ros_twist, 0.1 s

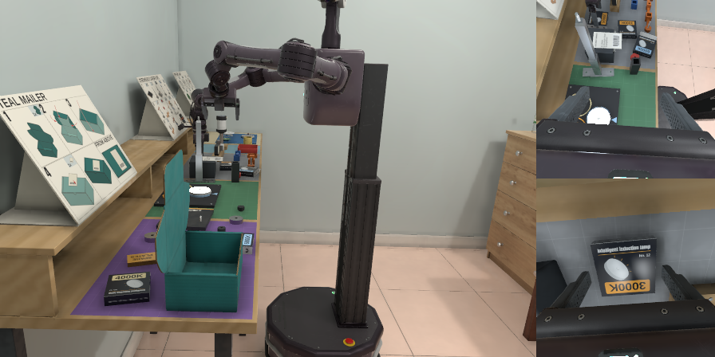R 596 -342 43, -1 0 -100, 1 -100 0, 102. L 450 110 304, 0 -67 -74, -100 0 1, 102. Base. Camera 311 1614 504, -2 -96 -28, -100 1 3

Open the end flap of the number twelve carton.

right_twist: {linear: {x: 0.003, y: -0.001, z: -0.064}, angular: {x: 0.00, y: 0.00, z: 0.00}}
right_gripper: {position: 0.100}
left_twist: {linear: {x: 0.000, y: 0.000, z: 0.000}, angular: {x: 0.00, y: 0.00, z: 0.00}}
left_gripper: {position: 0.102}
cmd_vel: {linear: {x: 0.000, y: 0.000}, angular: {z: 0.00}}
